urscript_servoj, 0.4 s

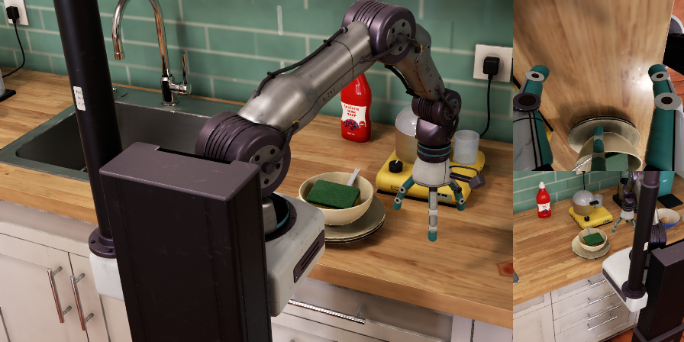R joints 24 62 85 33 -163, 450 -170 82, -1 0 -100, -76 65 1, 119, tips 0 -68 123, 60 35 123, -59 34 123. Torso joints 832. Camera -749 -479 874, 76 43 -49, 46 -89 -7
servoj([0.4119, 1.0877, 1.4827, 0.5775, -2.8520])
rq_move(0)
set_thumb([0.000, -0.068, 0.123])
set_index([0.060, 0.035, 0.123])
set_middle([-0.059, 0.034, 0.123])
set_torso([0.832])

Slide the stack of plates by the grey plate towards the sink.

servoj([0.4073, 1.1550, 1.4600, 0.5311, -2.8502])
set_thumb([0.000, -0.069, 0.123])
